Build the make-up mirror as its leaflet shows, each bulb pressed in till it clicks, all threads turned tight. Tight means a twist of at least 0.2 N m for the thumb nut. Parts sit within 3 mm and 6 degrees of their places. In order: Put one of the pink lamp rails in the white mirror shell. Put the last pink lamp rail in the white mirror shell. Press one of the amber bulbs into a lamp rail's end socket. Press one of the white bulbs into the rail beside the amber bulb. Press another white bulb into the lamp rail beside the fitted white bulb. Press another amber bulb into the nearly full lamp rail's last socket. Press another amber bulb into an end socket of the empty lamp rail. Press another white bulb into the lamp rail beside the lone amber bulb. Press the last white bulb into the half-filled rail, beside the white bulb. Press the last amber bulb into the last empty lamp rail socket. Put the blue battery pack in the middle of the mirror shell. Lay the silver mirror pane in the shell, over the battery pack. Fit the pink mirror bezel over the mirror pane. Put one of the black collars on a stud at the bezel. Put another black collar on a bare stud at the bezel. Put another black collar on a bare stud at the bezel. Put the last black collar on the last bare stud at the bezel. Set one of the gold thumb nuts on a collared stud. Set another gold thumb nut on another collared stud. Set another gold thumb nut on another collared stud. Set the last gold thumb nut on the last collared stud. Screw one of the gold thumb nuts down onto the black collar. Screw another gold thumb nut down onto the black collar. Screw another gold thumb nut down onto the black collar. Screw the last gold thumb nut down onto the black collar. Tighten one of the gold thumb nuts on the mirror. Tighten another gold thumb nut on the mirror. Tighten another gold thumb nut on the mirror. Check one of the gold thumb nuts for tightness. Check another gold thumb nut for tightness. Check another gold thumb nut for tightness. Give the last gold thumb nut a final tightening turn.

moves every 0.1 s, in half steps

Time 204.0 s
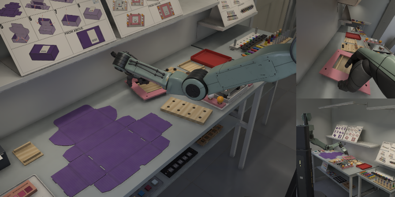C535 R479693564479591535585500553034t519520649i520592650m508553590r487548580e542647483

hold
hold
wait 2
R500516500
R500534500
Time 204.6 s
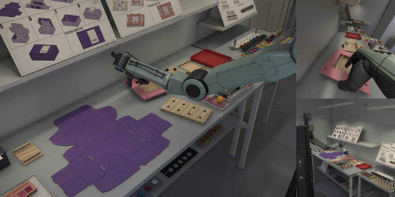C535 R478694564478591535585500553034t519520649i520592650m508553590r487548580e542647482

R500538500
R500530500
R502516498
hold
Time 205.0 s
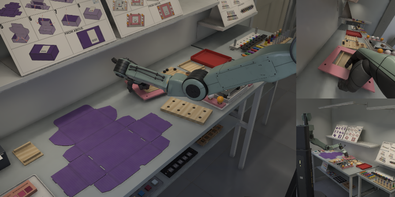C535 R479701564479591535585500553034t519520649i520592650m508553590r487548580e542648482

R500500500
hold
hold
Rt500502500i500499500
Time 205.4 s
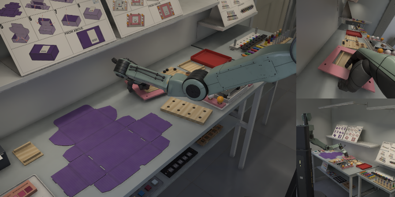C535 R479701564478591535585500553034t519520649i520592650m508553590r487548580e542648482

Rt500506500i500496500
hold
Rt500505500i500496500
Rt500504500i500496500
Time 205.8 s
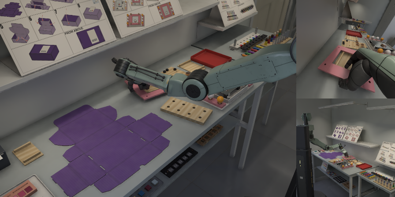C535 R479701564478591535585500553025t519526649i520588650m508553590r487548580e542648482

Rt500504500
Rt500504500i500497500
Rt500499500i500496500
Ri499500500
Rt501511498i501491499m500500498r500500499
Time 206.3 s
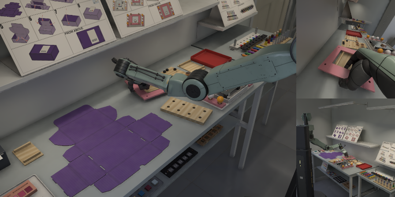C535 R479701564478591535585500553023t519527649i520585650m508553590r487548580e542648482

Rt502524494i503480495m500499496r500500496
Rt503531490i505472491
R500498500t502529491m500500496r500500496
R500486500t502530491i504471491m500500496r500500497
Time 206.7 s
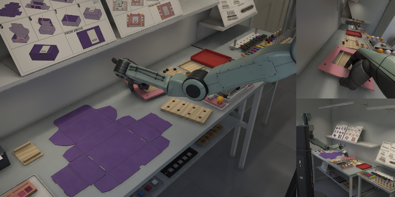C535 R479701564479591535585500553018t520530648i521584650m508552584r487549575e542648482

R502470500m500500496r500500497
R509448498m500500496r500501497
R519432496
R538438495500498500500t503529491m500500496r500501497
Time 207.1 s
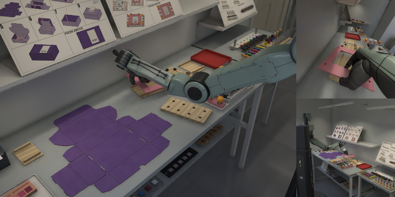C535 R481689564478591535585501553018t519531648i520584650m508552580r487549571e543650482

R554456494500496498500
R563468492500496498500m500501497r500501497
R573478490500496498500
R583492490500494498500
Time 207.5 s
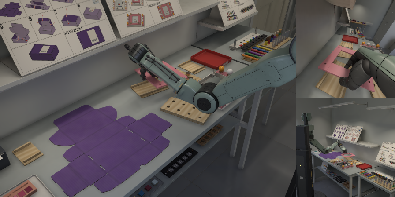C535 R496683562476591533583501556019t520531648i520584650m508553576r486551568e553661480

R594500488500492498500m500501499r500501499
R602500487500492498500
R608500488500494498500
R609500486500494498500
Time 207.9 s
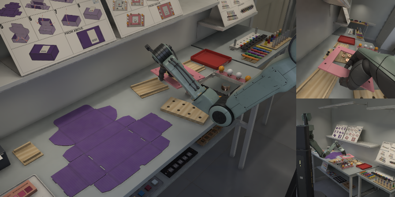C535 R519683560474591532579501561019t520531648i520584650m508554576r486551567e569674475

R607500486500494498500
R609500486500494498500
R609502486501492496500
R607500486501492496500
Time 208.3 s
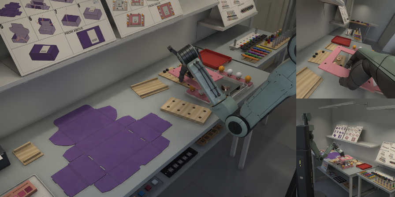C535 R542683557472591530575501566019t520531648i520584650m508554576r486551567e585683469

R607500486500494498500
R607500486500494498500
R604506488500494498500
R598512488502494498500
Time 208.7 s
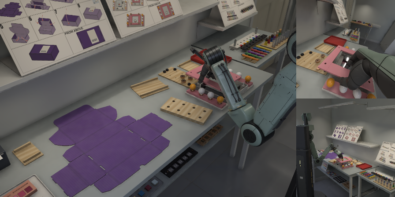C535 R565684554471591528571501570019t520531648i520584650m508554576r486551567e600688462

R575520490502494498500
R542528494
R517524497
R504512499
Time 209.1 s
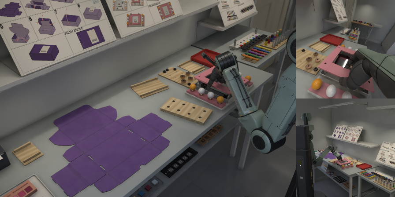C535 R574689553470591528570501572019t520531648i520584650m508554576r486551567e608690454

hold
hold
hold
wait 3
R498502498
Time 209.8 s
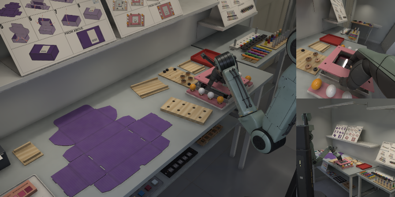C535 R574689553470591528570500572019t520531648i520584650m508554576r486551567e608690454

R498504498
R498506498
R500508498
R500510500
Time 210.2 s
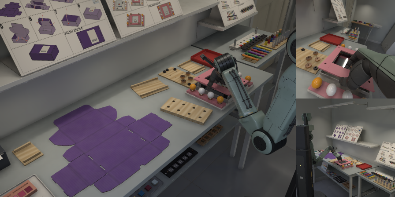C535 R573691553470591528570500572019t520531648i520584650m508554576r486551567e608690452

R500508500
R500508498
R500508498
R500508500
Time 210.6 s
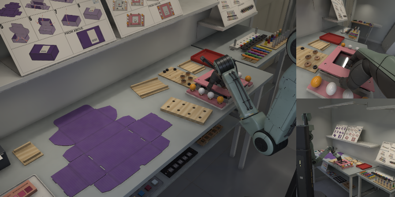C535 R573693553471591528570500572019t520531648i520584650m508554576r486551567e609691451

R500506500
R502508500
R500508500
R500508500
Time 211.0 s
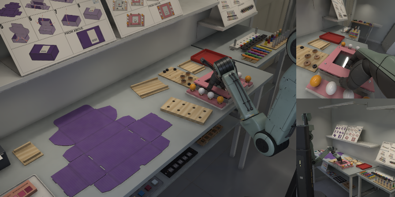C535 R573695553470591528570500572019t520531648i520584650m508554576r486551567e610691450

R500508498
hold
hold
R500500500500500500500
hold
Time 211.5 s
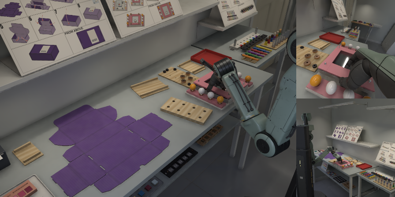C535 R573695553470591529570500572019t520531648i520584650m508554576r486551567e610691450

hold
hold
hold
R500498500
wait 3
R500500500t501519495i503480495
Rt500505499i501495499
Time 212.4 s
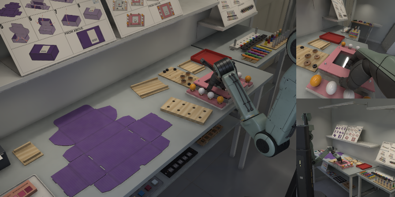C535 R573695553470591529570500572020t520530648i520584650m508554576r486551567e610691450

Rt500499500i500501500
hold
hold
Rt500499500i500501500
Rt500497500i500503500
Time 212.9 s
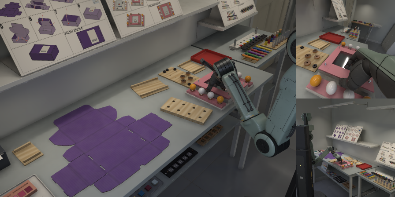C535 R573695553471591529570500572023t520528649i520586650m508554576r486551567e610691450

Rt500493500i500507500m500499505r500498504
Rt500494500i500505500m500499507r500497507
Rm500500507r500498509
Rm500500507r500499507
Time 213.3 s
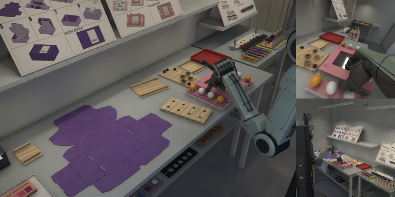C535 R573695553471591529570500572032t520522649i520592650m508553583r487548576e610691450

Rm500500506r500500505
Rm500499505
hold
hold
hold
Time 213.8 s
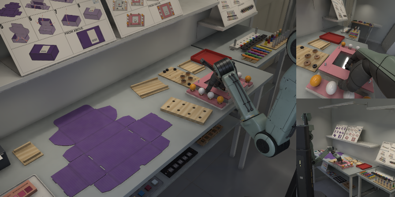C535 R573695553471591529570500572031t520521649i520592650m508552589r487549579e610691450

R500486500498500500500
R500470500
R500462500
R500462500i500499500
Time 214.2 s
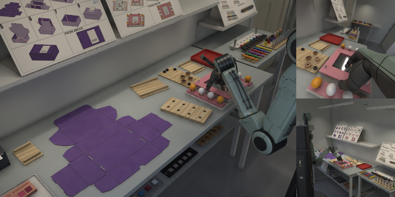C535 R574690553471591528570500572031t520521649i520592650m508552589r487549579e608690453

R500478500
R500492500
hold
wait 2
Rt500496501i499505501
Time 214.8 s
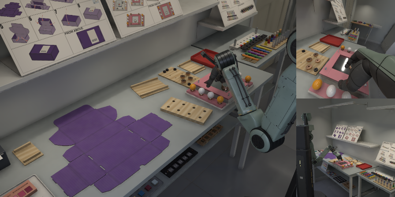C535 R574687553471591528570500572031t520521649i520591650m508552589r487549579e607690455

Rt500486502i499516502
Rt500478501i500525500
Rt501476499i501523498
Rt500479497i501517497
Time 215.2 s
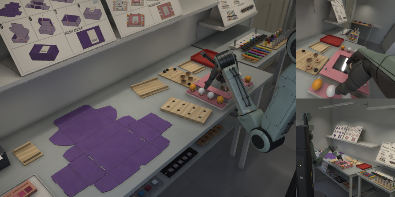C535 R574687553471591528570500572066t520499650i519617651m508552589r487549579e607690455

hold
hold
hold
R497496506500496500500t500501501i500498501
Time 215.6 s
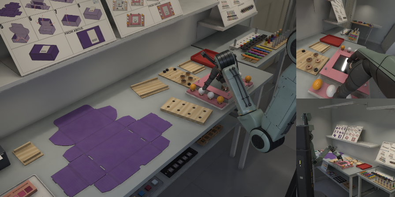C535 R574687553471591528570500572082t519487647i520623649m508552589r487549579e607690455

R492494509502490498500t500505501i500495501
R492496509503480496500t500508501i499492501
R495498507503472494500t500511501i499490500
R494498509505468495500t500510501i500490500
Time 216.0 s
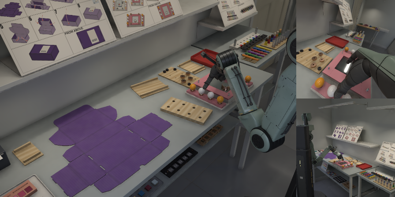C535 R572686555469592525559497581069t519494648i519614650m508552589r487549579e607690455

R490500510505464495500i500490499
R489500512505464493500t500504499i500490498
R489500514505464493500t500503498i500490492
R487500514505464495500t500506499i501491487
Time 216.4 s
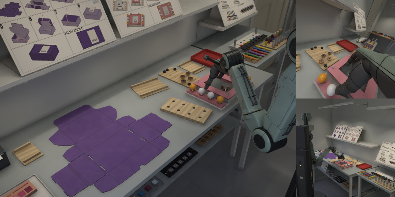C535 R569686557468593520534492594053t520503649i519599647m508552589r487549579e609690454

R487498514505466495500t500508499i502491484
R487498514505466495500t500508495i502492489
R487500514505464495500t501510488i502491495
R489500514503464493500t502511482i502491499
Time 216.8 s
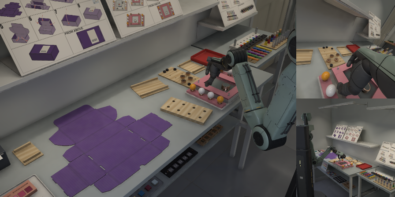C535 R566686560468594514507488599035t520515643i522587631m508552589r487549579e610690457

R489498514503464493500t502510485i501494499
R487498514505464495500t501509492i500496500
R487500514505466495500t501510498
R487500514505466495500
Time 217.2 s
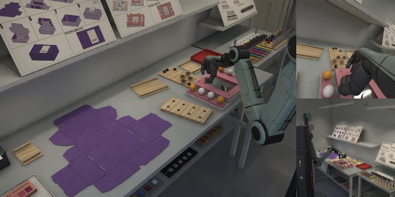C535 R564686563470595509480485597019t522528629i523580631m508552589r487549579e609689463

R488500512503464494500t500502500
R488500512503464494500t500500498i501496498m500500499r500500499
R485498513505464495500t500498500i500499500m500500501r500500501
R487498514505466493500t500502500i500501500r500500501
